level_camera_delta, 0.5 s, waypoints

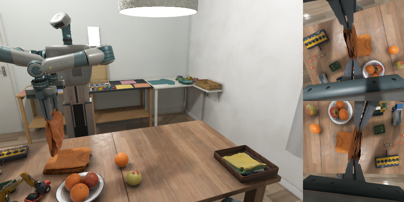R -563 390 1023, 2 100 -9, -98 1 -19, 5. L -538 389 891, -1 100 9, 98 0 19, 4. Base. Camera 712, 0 32 95, 100 0 0

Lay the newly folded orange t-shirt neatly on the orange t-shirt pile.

R454534474500501500499 L453535473499501500496 B500500500
